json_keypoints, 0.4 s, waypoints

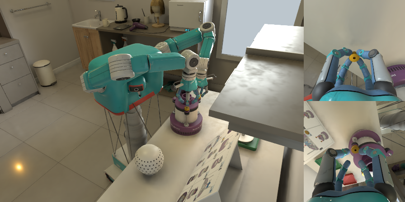R 471 -23 213, -1 1 -100, -54 84 1, 33, tips 0 -23 123, 23 0 123, 0 23 123, -24 0 123. L 352 277 56, 0 -1 -100, 98 21 -1, 19, tips 0 16 123, 16 0 122, 0 -17 122, -17 0 123. Base. Camera 961 -734 783, -60 58 -55, 72 69 -6
{"right": {"points": [472.4, -24.3, 332.5, 485.2, -45.9, 212.2, 456.4, -0.9, 212.9], "thumb": [0.0, -23.4, 123.0], "index": [23.5, 0.0, 123.0], "middle": [0.0, 23.5, 123.1], "ring": [-23.5, 0.0, 123.0]}, "left": {"points": [352.2, 278.0, 175.7, 371.1, 281.2, 55.6, 332.6, 272.9, 55.8], "thumb": [0.0, 15.9, 122.8], "index": [16.1, 0.0, 122.3], "middle": [0.0, -16.9, 122.0], "ring": [-16.6, 0.0, 122.8]}, "base": [0.0, 0.0, 0.000]}

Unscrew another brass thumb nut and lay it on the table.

{"right": {"points": [471.1, -22.9, 324.6, 485.4, -45.5, 204.5, 456.3, 0.1, 204.7], "thumb": [0.0, -23.6, 123.1], "index": [24.2, 0.0, 123.6], "middle": [0.0, 24.0, 123.5], "ring": [-23.4, 0.0, 123.6]}, "left": {"points": [352.1, 289.5, 143.9, 364.6, 290.7, 23.9, 340.5, 286.6, 23.8], "thumb": [0.0, 6.6, 117.9], "index": [4.1, 2.0, 116.3], "middle": [-1.0, -5.9, 117.0], "ring": [-2.6, 2.0, 115.8]}, "base": [0.5, 0.0, 0.000]}
